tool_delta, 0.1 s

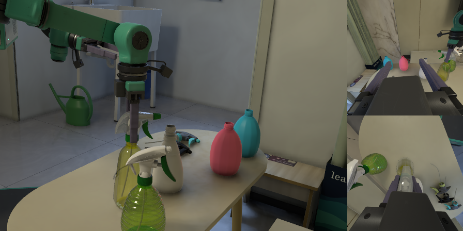R -81 340 878, 1 100 0, -30 0 95, 31. L -153 203 1209, 91 17 -39, -39 0 -92, 80. Camera 533, 2 31 95, 100 -6 0

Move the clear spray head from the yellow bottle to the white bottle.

R500500497500500499469 L500500501500500500501
